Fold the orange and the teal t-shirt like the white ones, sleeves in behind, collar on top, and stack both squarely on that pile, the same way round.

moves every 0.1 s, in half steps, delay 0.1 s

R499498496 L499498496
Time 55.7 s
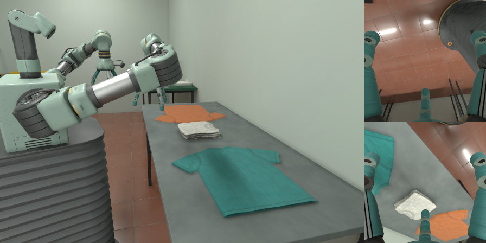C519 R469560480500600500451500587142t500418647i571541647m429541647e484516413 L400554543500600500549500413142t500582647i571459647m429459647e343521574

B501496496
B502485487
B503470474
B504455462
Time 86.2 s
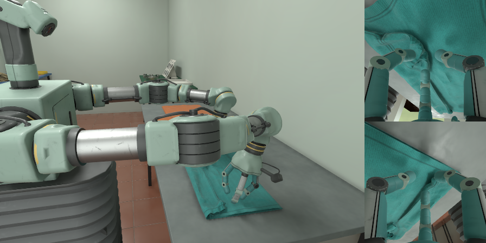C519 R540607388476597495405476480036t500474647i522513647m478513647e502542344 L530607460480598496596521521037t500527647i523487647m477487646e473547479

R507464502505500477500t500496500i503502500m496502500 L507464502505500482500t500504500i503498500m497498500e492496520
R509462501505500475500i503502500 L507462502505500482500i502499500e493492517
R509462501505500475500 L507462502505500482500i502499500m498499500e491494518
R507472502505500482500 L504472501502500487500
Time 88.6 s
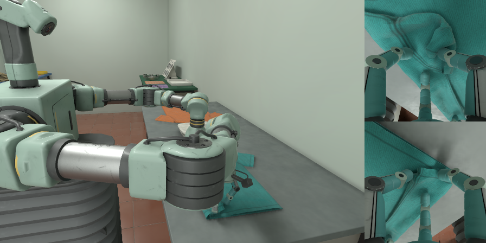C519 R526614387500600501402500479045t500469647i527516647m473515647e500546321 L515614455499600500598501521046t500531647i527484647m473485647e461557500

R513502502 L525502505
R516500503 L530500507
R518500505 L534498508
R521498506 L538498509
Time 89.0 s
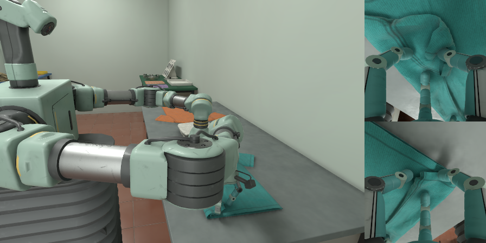C519 R529615387500600501402500479045t500469647i527516647m473515647e501546322 L519614456499600500598501521046t500531646i527484647m473485647e462557498

R523498505 L543498509
R525498505 L547498510
R527498504 L548498512501500497500
R527498506 L548498512
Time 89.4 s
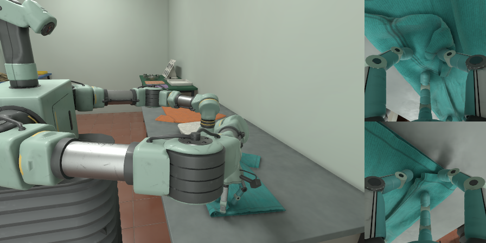C519 R533615388500600501402500479045t500469647i527516647m473515647e501546325 L526615457499600500598501521046t500531646i527484647m473485647e465556494

R525498507 L545500511
R521498506 L545498509
R518498505 L540498508
R511498503 L532498509
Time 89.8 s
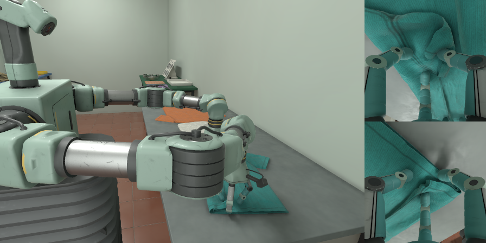C519 R537615389500600501402500479045t500469647i527516647m473515647e501546328 L535615459500600500598500521046t500531646i527484647m473485647e469555488

R509496501 L525498507t500501501
R502492499 L516492505
R500486500 L514486504
R497476497 L508476504
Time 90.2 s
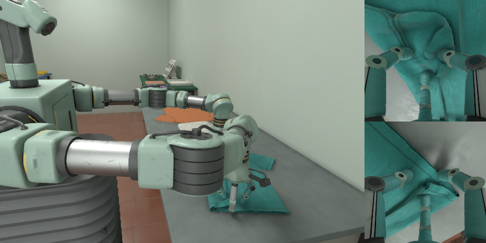C519 R539615390500600501402500479045t500469647i527516647m473515647e502546330 L539614460500600500598500521046t500531647i527484647m473485647e471554482

R496466495 L506468504t500501500
R494458494 L501460504
R492454494 L501456504
R492466496 L499466503t500499500
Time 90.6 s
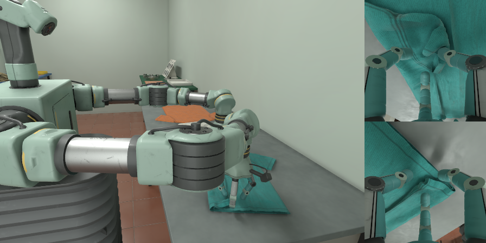C519 R539610389500600501402501479045t500469647i527516647m473515647e501544329 L541610461500600500598500521047t500532647i527484647m473485647e472551480

hold
hold
R497498499
hold
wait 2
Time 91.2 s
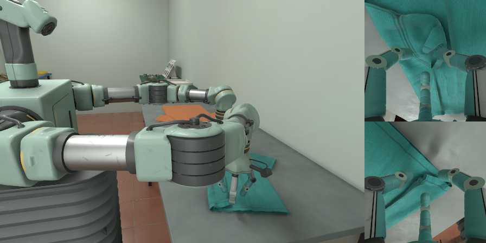C519 R538607388500600501402500479045t500469647i527516647m473515647e501541328 L541607461500600500598500521046t500531647i527484647m473485647e472548480

hold
L494496502
hold
hold
hold
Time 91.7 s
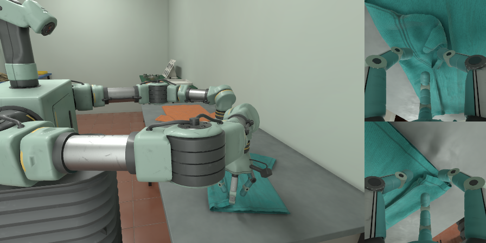C519 R538607388500600501402500479045t500469647i527516647m473515647e501541328 L541607462500600500598500521046t500531647i527484647m473485647e472548480

hold
L495496497
L493498498 B502500500
L489498497 B503500500
L487498498 B505500500
L482498497 B507500500
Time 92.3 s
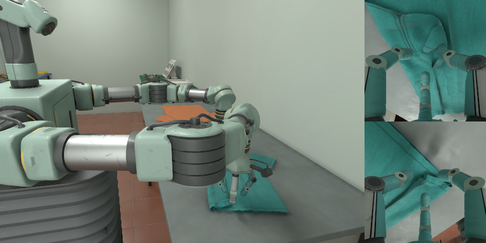C519 R539607388500600501402500479045t500469647i527516647m473515647e502541328 L541606461500600500598500521046t500531647i527484647m473485647e473548481

L477496495 B509500500
L473498494 B511500500
L470498493 B512500500
L466498492 B513500500
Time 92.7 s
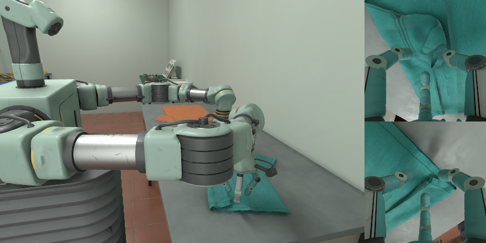C519 R543607389500600501402500479045t500469647i527516647m473515647e505541329 L541606461500600500598500521046t500531647i527484647m473485647e474549485

Re500502506 L464498493e488514523 B514500500
L462498491 B515500500
L460498492 B516500500
L460498492 B517500500
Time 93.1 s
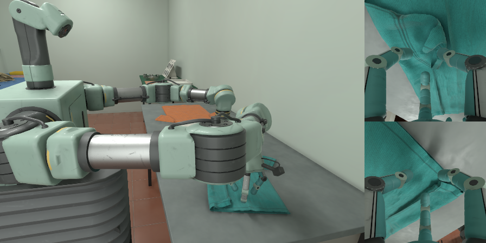C519 R548607390500600501402500479045t500469647i527516647m473515647e510541330 L541607461500600500598500521046t500531647i527484647m473485647e477550492

L457496491 B518500500
L455498491 B518500500
L455498491 B518500500
L455498489 B518500500
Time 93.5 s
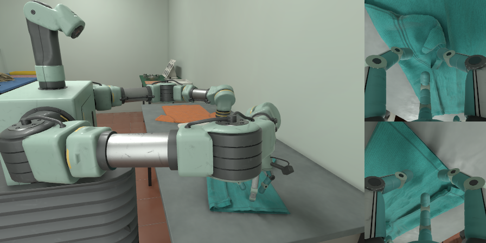C519 R555607392500600501402500479045t500469647i527516647m473515647e517541331 L541607462500600500598499521046t500531647i527484647m473485647e481551498

L455496489 B518500500
L456498489 B518500501
L457496491 B517500501
L462498491 B516500500
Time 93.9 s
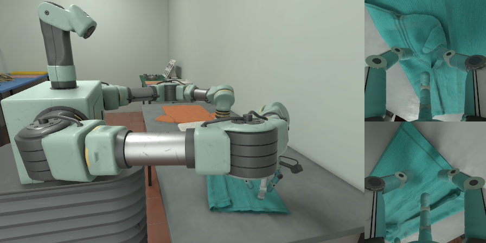C519 R562607394500600501402500479045t500469647i527516647m473515647e524541333 L541606462500600500598500522046t500531647i527484647m473485647e485552504

L462496491 B515500500
R496496499 L464496493 B514500500
L468496491 B513500500
L471498495 B512500500
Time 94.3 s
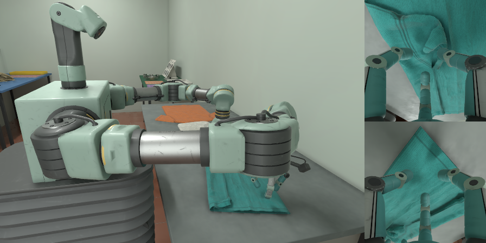C519 R568607395500600501402500479045t500469647i527516647m473515647e530541334 L541606462500600500598500521046t500531647i527484647m473485647e488552509

L475498493 B510500500
L477498495 B508500500
L482498495 B506500500
L484496497 B505500500
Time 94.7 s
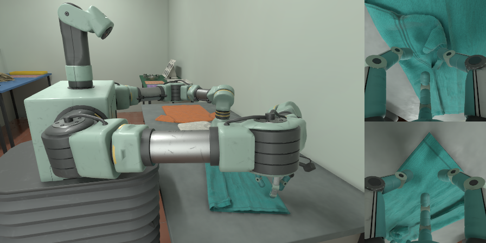C519 R571607396500600501402500479045t500469647i527516647m473515647e534541335 L541606462500600500598500521046t500531647i527484647m473485647e491553511

L489498499
hold
hold
hold
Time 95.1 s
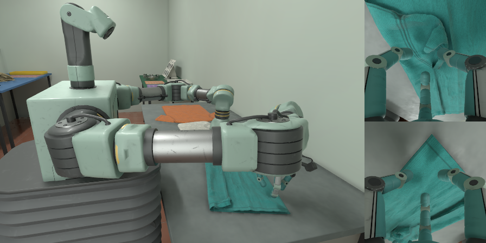C519 R572607396500600501402500479045t500469647i527516647m473515647e535541336 L540607462500600500598500521046t500531647i527484647m473485647e492553512

hold
hold
R502500493500516500500i500499500 L496498495502504493500
R504500486500532500500t500501500i499499500m501499500 L493498490504508486500
R506502479500546500500 L489498487507512481500
